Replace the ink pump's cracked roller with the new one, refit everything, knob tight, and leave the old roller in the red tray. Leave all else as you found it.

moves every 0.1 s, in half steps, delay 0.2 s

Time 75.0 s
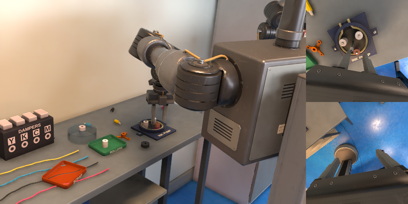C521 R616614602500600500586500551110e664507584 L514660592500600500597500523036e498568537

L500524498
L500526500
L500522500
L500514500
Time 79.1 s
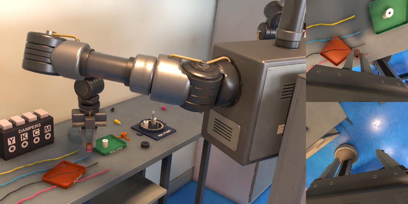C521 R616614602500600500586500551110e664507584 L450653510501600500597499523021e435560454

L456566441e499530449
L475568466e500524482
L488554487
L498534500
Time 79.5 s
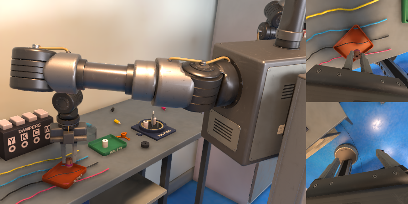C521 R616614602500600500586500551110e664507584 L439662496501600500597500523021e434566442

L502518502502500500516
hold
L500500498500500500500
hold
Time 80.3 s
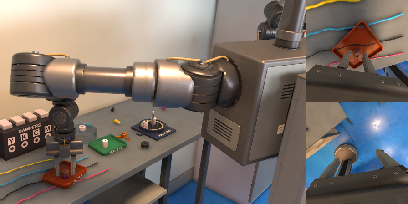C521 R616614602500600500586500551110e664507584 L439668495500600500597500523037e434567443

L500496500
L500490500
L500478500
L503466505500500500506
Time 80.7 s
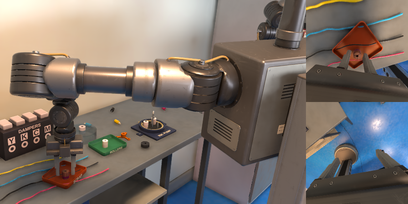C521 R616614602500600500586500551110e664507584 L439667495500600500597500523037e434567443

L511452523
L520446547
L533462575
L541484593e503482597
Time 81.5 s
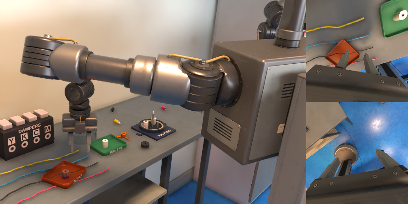C521 R616614602500600500586500551110e664507584 L449657519500600500597500523043e436562465

L547498601
L546500600e538496598
L542506595
L537512582
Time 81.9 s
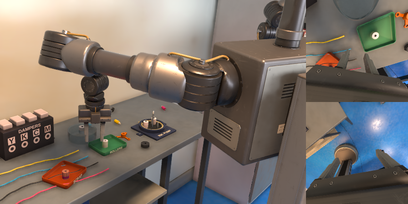C521 R616614602500600500586500551110e664507584 L459657541500600500597500523043e442562486

L523522552
L510528527
L501524506
L500514500
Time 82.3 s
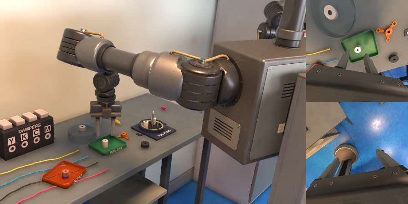C521 R616614602500600500586500551110e664507584 L463661551500600500597500523043e449565498

L500504500
hold
hold
hold
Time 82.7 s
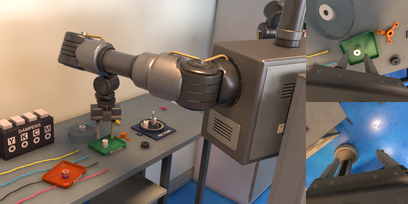C521 R616614602500600500586500551110e664507584 L464663551500600500597500523043e449566499

hold
L500514500500500500490
L502526500
L502530500
L500522500
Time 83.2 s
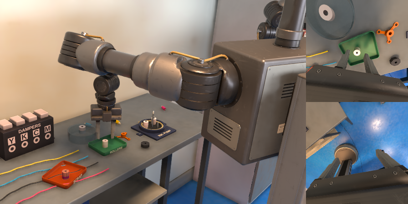C521 R616614602500600500586500551110e664507584 L464664551500600500597500523036e449568499

L500512500
hold
hold
L500500500500500500483
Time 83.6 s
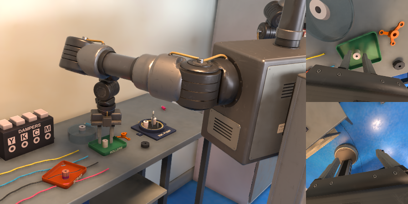C521 R616614602500600500586500551110e664507584 L464668551500600500597500523033e449570500

hold
hold
hold
hold
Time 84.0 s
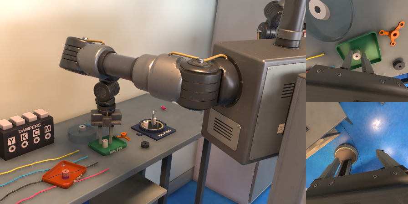C521 R616614602500600500586500551110e664507584 L464668551500600500597500523021e450570500

hold
L500500500500500500494
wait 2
L500496500
L500488500
L500476500
L502464500
L505436503e497456495
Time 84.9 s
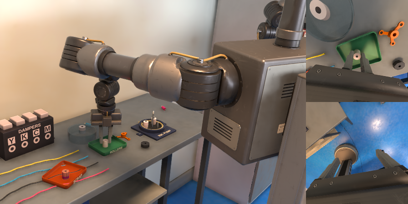C521 R616614602500600500586500551110e664507584 L464667551500600500597500523021e449569499

L510412508e500442498
L526402520e512434511
L546414535e532430534
L566438553e549444556
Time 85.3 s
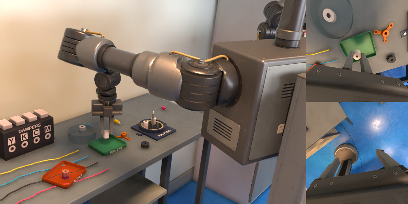C521 R616614602500600500586500551110e664507584 L465653552500600500597500523021e450559499

L578462564e559468568
L587484570e566492574
L588494573e570498573
L589500571
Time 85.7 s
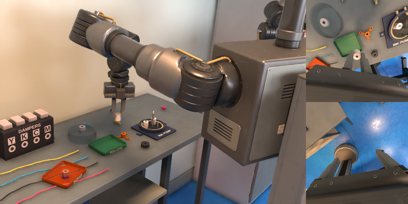C521 R616614602500600500586500551110e664507584 L479642563500600500597500523021e461551512

L587500570
L589500571
L588502573
L586504572
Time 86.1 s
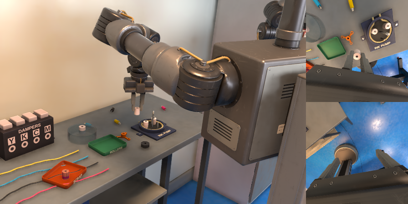C521 R616614602500600500586500551110e664507584 L496642577500600500597500523021e477552526

L580512565
L552540542
L524564520
L503566505e510540508
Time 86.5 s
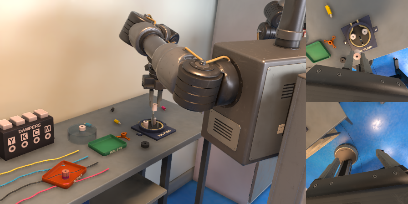C521 R616614602500600500586500551110e664507584 L513643591500600499597500523021e495557536

L498550500502500500500
L498528500
L500514498
L502504500
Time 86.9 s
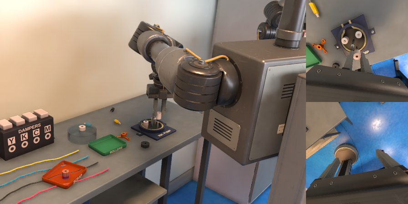C521 R616614602500600500586500551110e664507584 L514655592500600500597500523021e497564537

hold
hold
hold
hold
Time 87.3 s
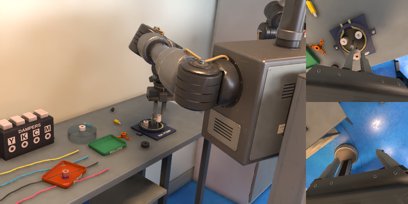C521 R616614602500600500586500551110e664507584 L514656593500600500597500523021e497565537

L500500498
L500502500
L498506500
L498508500
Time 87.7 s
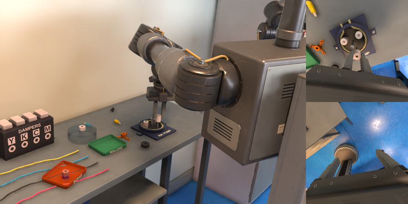C521 R616614602500600500586500551110e664507584 L514656592500600500597500523021e497565537

L500510500
L500512500
L500512500
L500512500
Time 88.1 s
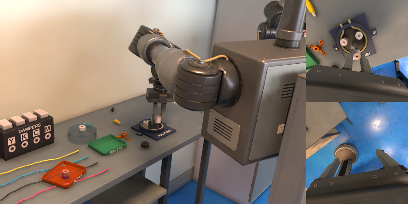C521 R616614602500600500586500551110e664507584 L514658592500600500597500523021e498566538

L500512500
L500514498
L500512498
L500512500
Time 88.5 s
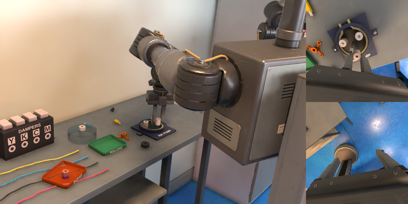C521 R616614602500600500586500551110e664507584 L514661592500600500597500523021e498568538

L500510500
L500512500
L500512500
L500512500
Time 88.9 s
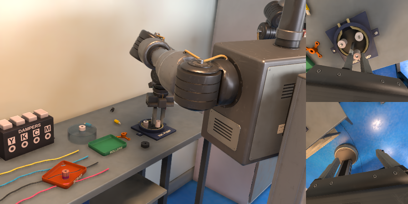C521 R616614602500600500586500551110e664507584 L514663592500600500597500523021e499570538

L500512500
L500510500
hold
hold
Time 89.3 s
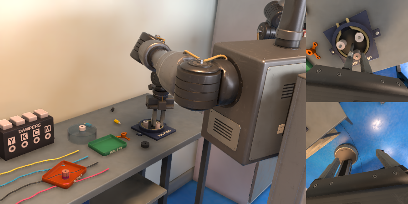C521 R616614602500600500586500551110e664507584 L514666592500600500597500523021e499572538

L498502500500500500512
hold
hold
hold
hold
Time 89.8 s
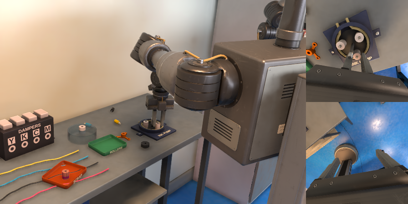C521 R616614602500600500586500551110e664507584 L514666592500600500597500523033e499572538

hold
L500496498
L500490500
L500478500
L500464500
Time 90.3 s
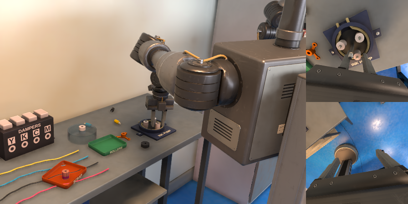C521 R616614602500600500586500551110e664507584 L514666592500600500597500523033e499571538

L500444498
L498414498e491436494
L482408490500500500506
L445434471
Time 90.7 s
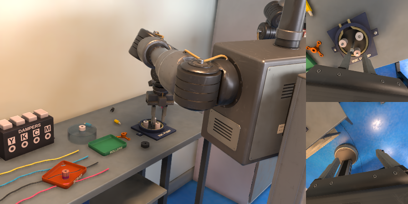C521 R616614602500600500586500551110e664507584 L514657592500600500597500523033e497564537

L412472454
L393492448
L391510445e415490449
L399528449e425506451
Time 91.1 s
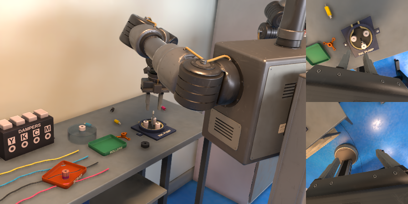C521 R616614602500600500586500551110e664507584 L502645586500600501597500523039e482556530

L414550454e441526460
L437574468
L460582479500502500500
L478572489
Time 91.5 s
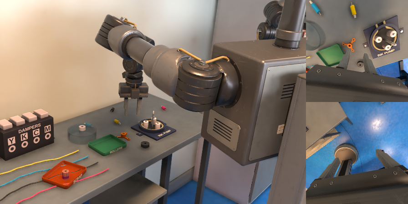C521 R616614602500600500586500551110e664507584 L483652577500600500597500523039e469560521

L493546496
L500524500
L502510500
L500504500
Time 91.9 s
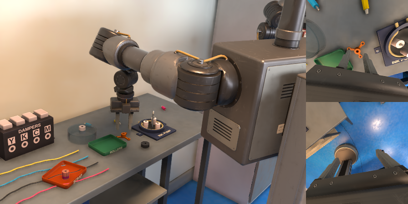C521 R616614602500600500586500551110e664507584 L479665575500600500598500522039e469568521

hold
hold
hold
hold
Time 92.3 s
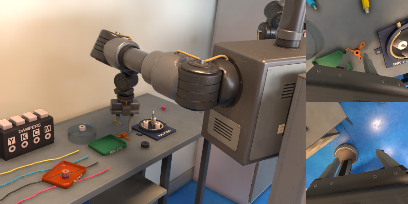C521 R616614602500600500586500551110e664507584 L479666575500600500598500522039e469568521

L500512500500500500491
L500524500
L500528500
L502522500
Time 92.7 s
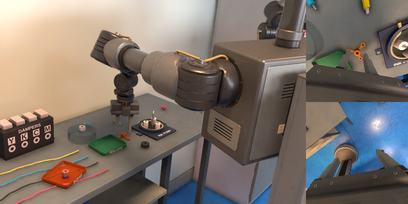C521 R616614602500600500586500551110e664507584 L479668575500600500597500522033e469570521

L502514500
hold
hold
L500498498500500500485
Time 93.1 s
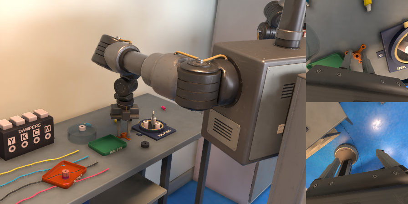C521 R616614602500600500586500551110e664507584 L479671575500600500597500522030e470572522

hold
L498500500
hold
L500500500
hold
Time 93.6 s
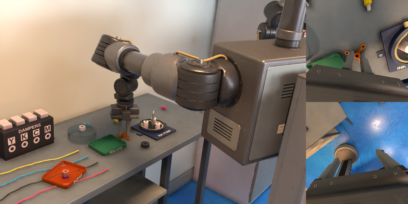C521 R616614602500600500586500551110e664507584 L479671575500600500597500522020e470572522

L500500500500500500494
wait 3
L500496500
L500488500
L500476500
L502462500
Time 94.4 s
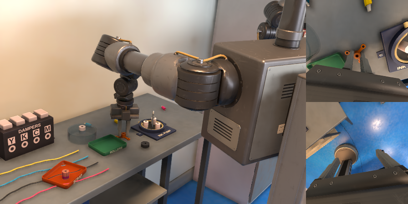C521 R616614602500600500586500551110e664507584 L479670575500600500597500522020e470571522

L505432503e497448497
L513406507e500432498
L532398523e522432513
L556412541e546450531
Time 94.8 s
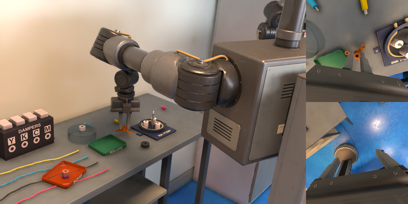C521 R616614602500600500586500551110e664507584 L480658576500600501598500522020e469562521

L579438560e577470552
L591468569e595492560
L595484572500498500500e607502561
L590492567
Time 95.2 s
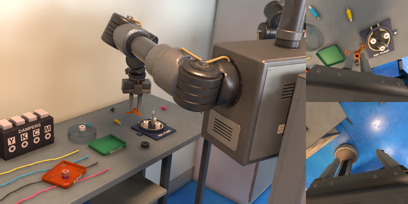C521 R616614602500600500586500551110e664507584 L494645586500600500597500522020e482556529

L565506547
L541520529
L514522511
L503516505
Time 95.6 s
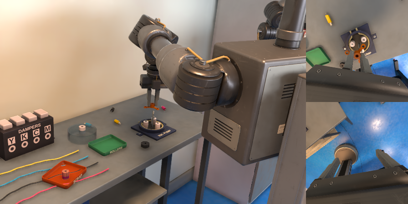C521 R617614602500600500586500551110e664507584 L508645596500600500597500523020e499559538

hold
L500502500
hold
hold
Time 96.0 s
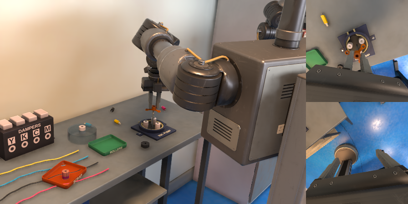C521 R616614602500600500586500551110e664507584 L509648597500600500597500523020e500560538

hold
hold
L498502500
L498504500
L500506500
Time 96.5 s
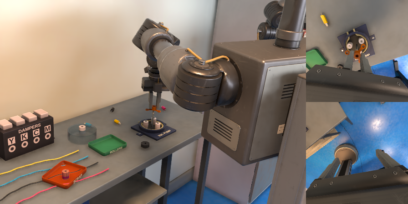C521 R616614602500600500586500551110e664507584 L509648597500600500597500523020e500561538

L500510500
L500512498
L500512498
L500512500
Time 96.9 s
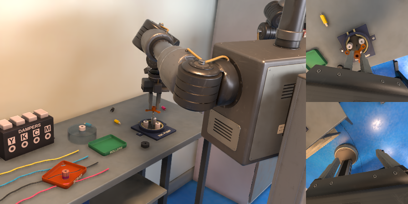C521 R616614602500600500586500551110e664507584 L508649597500600500597500523020e500562538

L500512500
L500512500
L500512500
L500512500
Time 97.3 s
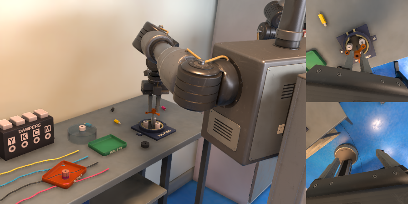C521 R616614602500600500586500551110e664507584 L508652597500600500597500523020e501564538

L500512500
L500512498
L500512498
L500512500
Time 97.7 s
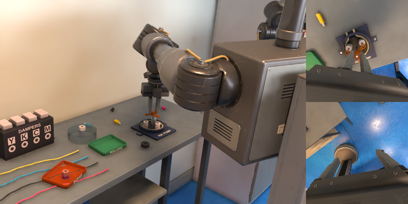C521 R616614602500600500586500551110e664507584 L508654597500600500597500523020e501565539

L500512500
L500512500
L500512500
L500512500
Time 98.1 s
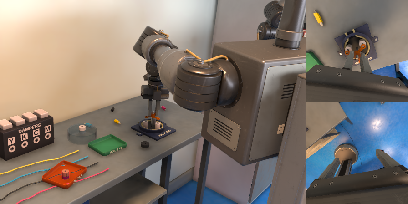C521 R616614602500600500586500551110e664507584 L509657597500600500597500523020e502567539

L500512500
L498512500
L498512500
L500512500
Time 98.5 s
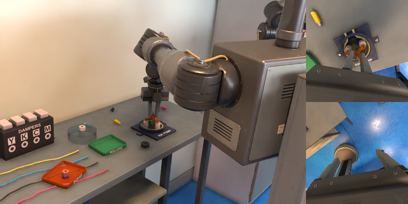C521 R616614602500600500586500551110e664507584 L509659597500600500597500523020e502569539

L500510498
hold
hold
L500502500
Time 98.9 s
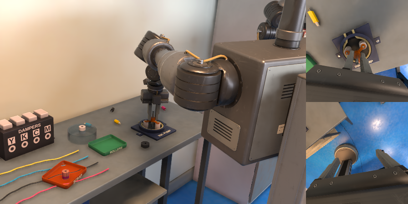C521 R616614602500600500586500551110e664507584 L509661597500600500597500523020e502570539

hold
hold
L500502500500500500510
hold
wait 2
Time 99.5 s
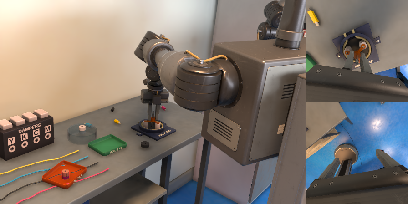C521 R616614602500600500586500551110e664507584 L509661597500600500597500523030e502571539

L500498500
L500488498
L500472498
L498448500
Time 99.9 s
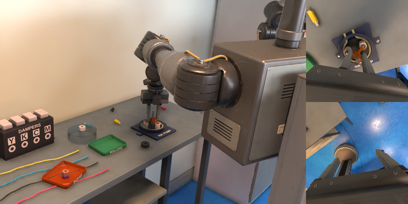C521 R616614602500600500586500551110e664507584 L509661597500600500597500523030e502570539

L494432499500500500518
L472432488e464440486
L444446473e442448475
L412470462
